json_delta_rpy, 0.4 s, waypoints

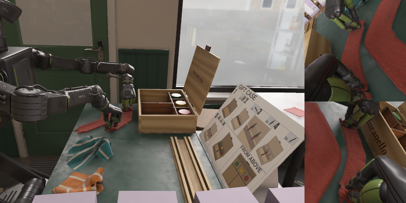R 492 -70 817, -1 0 -100, 71 70 0, 0, tips 14 38 125, 25 47 125, 5 50 126, -10 41 57, -21 41 52. L 552 121 817, 0 0 -100, -6 100 0, 0, tips 14 -37 125, 22 -49 125, 7 -50 126, -10 -42 57, -22 -42 51. Base. Camera 591 -1037 1347, 9 92 -38, 100 -8 4

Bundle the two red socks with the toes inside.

{"right": {"position": {"x": 0.6, "y": -0.8, "z": 31.2}, "rotation": {"roll": -0.1, "pitch": 0.1, "yaw": 0.0}, "thumb": {"thumb_x": 4.0, "thumb_y": 31.8, "thumb_z": -14.5}, "index": {"index_x": -5.9, "index_y": -12.4, "index_z": -6.1}, "middle": {"middle_x": -0.6, "middle_y": -14.7, "middle_z": -8.6}, "ring": {"ring_x": -0.4, "ring_y": 2.4, "ring_z": -1.2}, "little": {"little_x": 0.2, "little_y": 0.6, "little_z": -0.4}}, "left": {"position": {"x": -0.4, "y": 0.7, "z": 30.8}, "rotation": {"roll": 0.1, "pitch": 0.1, "yaw": 0.0}, "thumb": {"thumb_x": 4.4, "thumb_y": -32.4, "thumb_z": -14.8}, "index": {"index_x": -2.6, "index_y": 13.8, "index_z": -5.9}, "middle": {"middle_x": -1.6, "middle_y": 15.7, "middle_z": -9.0}, "ring": {"ring_x": -1.0, "ring_y": -0.6, "ring_z": -0.7}, "little": {"little_x": 0.3, "little_y": -0.1, "little_z": 0.0}}}
